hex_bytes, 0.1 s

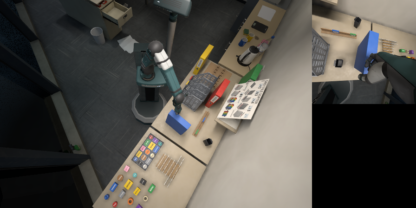R 197 1148 435, -16 83 54, 25 56 -79, 14, tips 16 43 123, 23 72 99, 4 74 105. Base. Camera 2286, 3 93 36, 100 -3 0

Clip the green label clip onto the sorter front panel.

8067FC7FD800800800DA080080080080080080080080080083B8018B1
